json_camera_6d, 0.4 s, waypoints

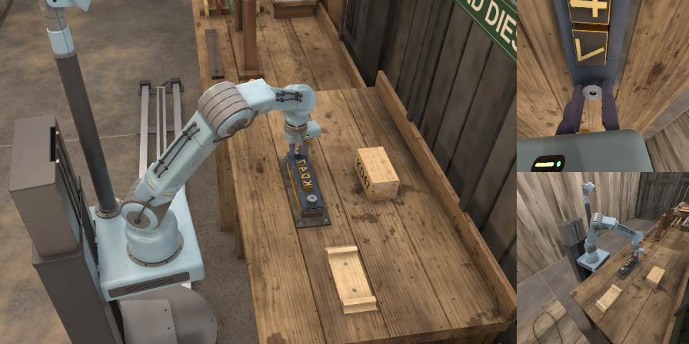R 107 -60 1555, -1 73 69, -91 28 -30, 25. Base. Camera 1084, 0 -73 -68
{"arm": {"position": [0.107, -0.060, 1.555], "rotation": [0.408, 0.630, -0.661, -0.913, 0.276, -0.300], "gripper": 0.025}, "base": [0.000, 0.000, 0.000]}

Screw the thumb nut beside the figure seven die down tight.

{"arm": {"position": [0.108, -0.066, 1.563], "rotation": [-0.416, 0.620, -0.666, -0.910, -0.288, 0.300], "gripper": 0.000}, "base": [0.000, 0.000, 0.001]}
